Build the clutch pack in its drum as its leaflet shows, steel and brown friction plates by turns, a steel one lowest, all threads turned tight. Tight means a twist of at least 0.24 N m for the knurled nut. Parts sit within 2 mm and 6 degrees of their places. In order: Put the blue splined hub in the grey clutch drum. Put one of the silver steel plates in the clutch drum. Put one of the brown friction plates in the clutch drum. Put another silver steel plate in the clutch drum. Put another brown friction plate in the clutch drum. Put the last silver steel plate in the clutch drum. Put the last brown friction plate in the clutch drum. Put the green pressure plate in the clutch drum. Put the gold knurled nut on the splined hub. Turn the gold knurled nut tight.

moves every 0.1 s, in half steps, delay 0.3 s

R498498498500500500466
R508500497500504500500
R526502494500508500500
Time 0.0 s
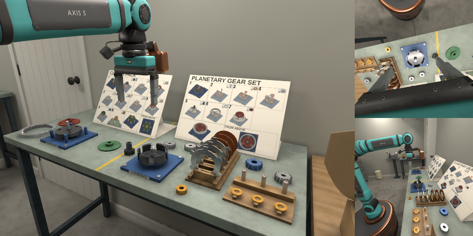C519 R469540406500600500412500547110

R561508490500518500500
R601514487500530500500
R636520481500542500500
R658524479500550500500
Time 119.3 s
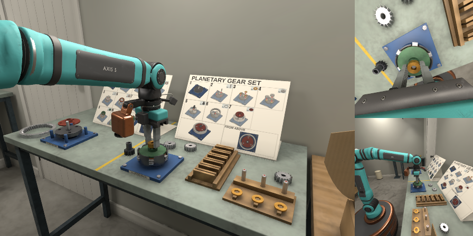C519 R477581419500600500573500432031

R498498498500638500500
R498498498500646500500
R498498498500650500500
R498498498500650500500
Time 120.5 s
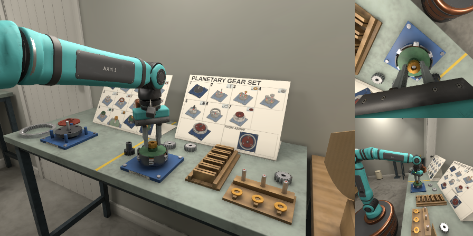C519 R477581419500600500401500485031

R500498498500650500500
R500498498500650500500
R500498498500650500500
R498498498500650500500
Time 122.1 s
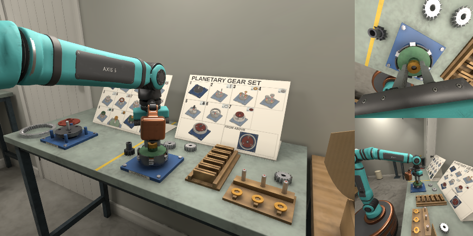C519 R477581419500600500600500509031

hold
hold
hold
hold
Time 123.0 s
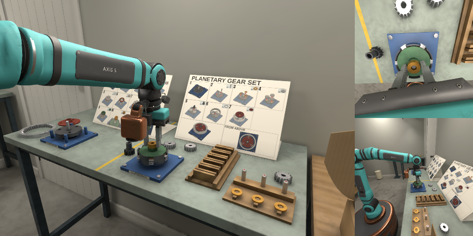C519 R477581419500600500595500468041

R498498498500376500500
R500498500500360500500
R500498500500352500500
R500498500500350500500
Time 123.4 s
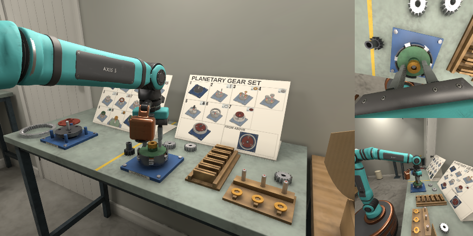C519 R477581419500600500599500510041

R498498498500348498500
R498498498500348498500
R498498498502348500500
R498496498500350500500
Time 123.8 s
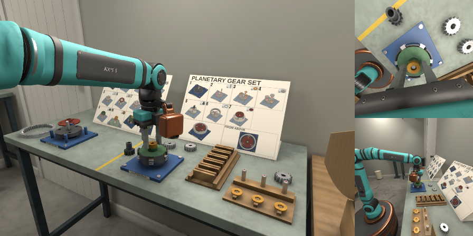C519 R477581419500600500561500579041

R500496498500350500500
R498496498502350500500
R498498498502348500500
R498498498502348500500
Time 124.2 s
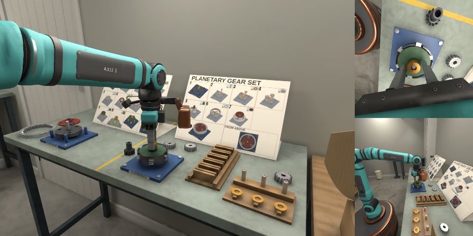C519 R477581419500600500482500598041

R500498498500348500500
R500498498500348500500
R500498498500350500500
R500498498500350500500
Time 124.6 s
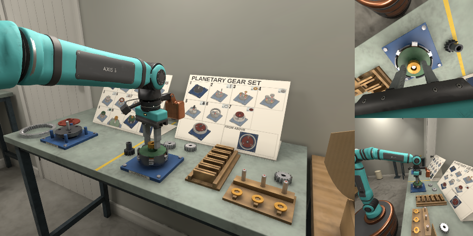C519 R477581419500600500421500562041

R498498498500350500500
R498498500500348500500
R498498500500348500500
R500496498500348500500
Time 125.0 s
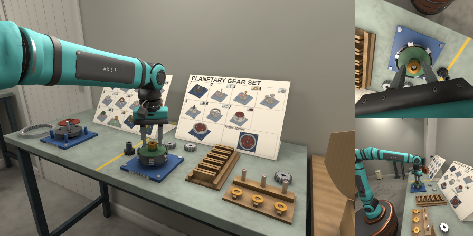C519 R477581419500600500401500484041

R500496498500350502500
R500498498500350502500
R500498498500350500500
R498498498500350500500
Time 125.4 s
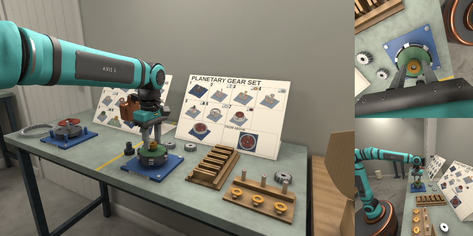C519 R477581419500600500455500411041

R498498498500364500500
R498498500500382500478
R500498500500420500500
R500498498500458500500
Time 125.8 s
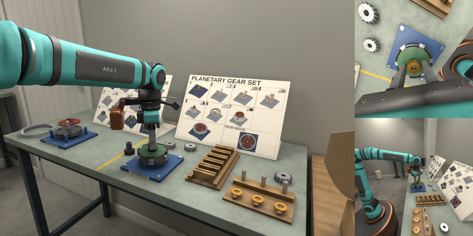C519 R477581419500600500534500406041

R500498498500506500500
R500498498500548500500
R500498498500586500500
R500498498500616500500
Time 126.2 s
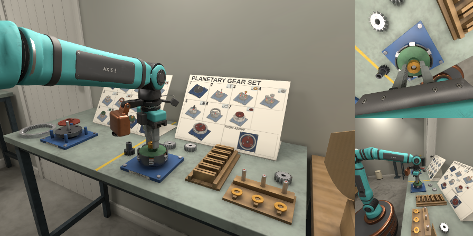C519 R477581419500600500562500422032

R500498498500634500500
R500498498500642500500
R500498498500646500500
R500498498500646500500
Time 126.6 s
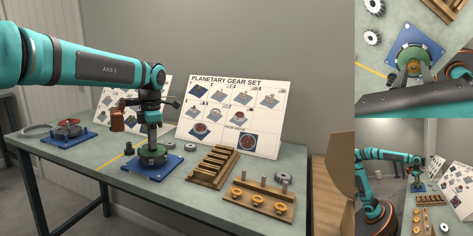C519 R477581419500600500512500401032

R500498498500646500500
R500498498500646500500
R500498498500648500500
R500498498500648500500
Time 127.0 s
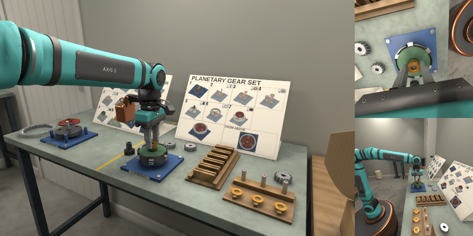C519 R477581419500600500437500422032

R500498498500648500500
R500498498500646500500
R498498498500646500500
R498498498500646500500
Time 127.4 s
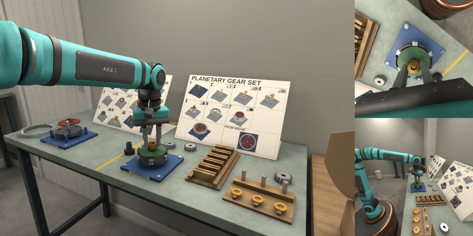C519 R477582419500600500400500492032

R498498498500648500500
R498498498500648500500
R498498498500648500500
R498498498500646500500
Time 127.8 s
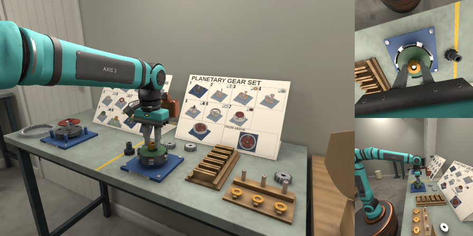C519 R477582419500600500425500566032

R498498498500646500500
R498498498500646500500
R500498498500646500500
R500498498500634500500
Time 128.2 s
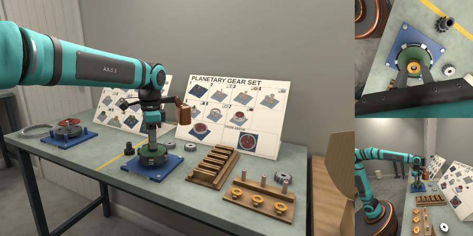C519 R477582419500600500496500600032

R500498498500618500500
R498498498500582500500
R498498498500548500500
hold
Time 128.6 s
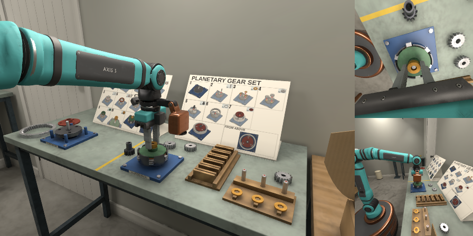C519 R477582419500600500558500581032

hold
hold
hold
R500498498500528500500
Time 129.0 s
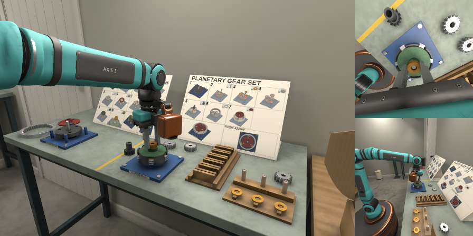C519 R477582419500600500578500562031

R500498498500556500500
R498498498500578500500
R498498500500582500500
R498498500500562500500
hold
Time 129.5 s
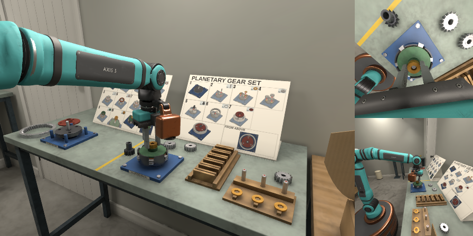C519 R477582419500600500587500549032

hold
hold
R500498498500502500500
hold
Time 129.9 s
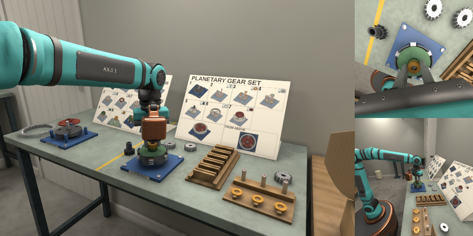C519 R477582419500600500598500519031

hold
R498498498500502500521
hold
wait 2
R500494498
